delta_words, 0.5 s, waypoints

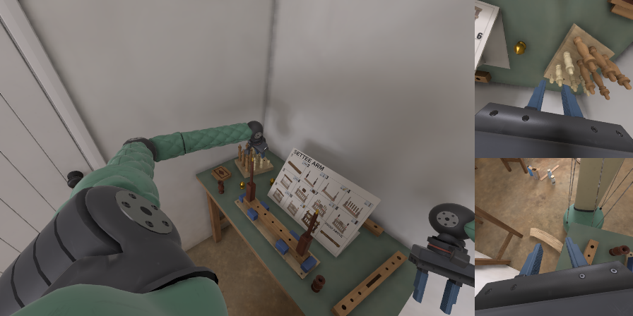R 482 586 164, -28 74 -61, -91 0 42, 46. L 125 661 879, 23 92 31, -63 -10 77, 32. Base. Camera 834, 0 62 79, 100 0 0

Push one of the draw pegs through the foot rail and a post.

R right 0 L right 53 down 52 away 62 tipnear 5 cw 4 tipright 3 B500500500
